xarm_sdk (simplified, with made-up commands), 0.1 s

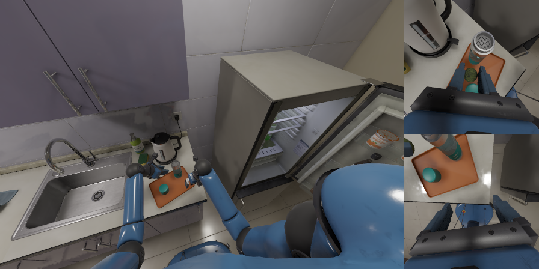R 448 -78 185, 21 14 -97, 18 -98 -10, 94. L 585 88 163, 35 -49 -80, -82 -58 -1, 32. Base. Head -16 46. Camera 107 -22 923, 67 -19 -72, -27 -96 0
right.set_servo_cartesian([448.3, -78.4, 184.8, -174.2, -13.5, 9.3])
right.set_gripper_position(850)
left.set_servo_cartesian([585.3, 87.7, 162.9, -179.6, -37.0, -54.9])
left.set_gripper_position(288)
base.move(0.0, 0.0, 0.0)
head.move(-15.9, 45.8)

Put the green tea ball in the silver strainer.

right.set_servo_cartesian([448.5, -78.5, 184.7, -174.2, -13.5, 9.3])
left.set_servo_cartesian([577.4, 73.5, 200.5, -179.9, -37.1, -54.9])
left.set_gripper_position(270)
base.move(0.0, -0.1, 0.0)
